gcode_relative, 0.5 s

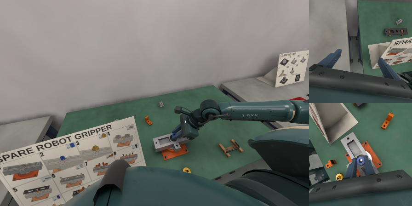R 333 -199 966, 17 45 -88, 93 -36 0, 22. L 305 498 1113, 47 -15 -87, -29 -96 0, 110. Base. Head -17 43. Camera 109 -24 1424, 70 -22 -68, -29 -96 0

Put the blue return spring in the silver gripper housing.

T1 G91 G1 X0.5 Y0.7 Z-16.3 A0.0 B0.0 C0.0 S1.3
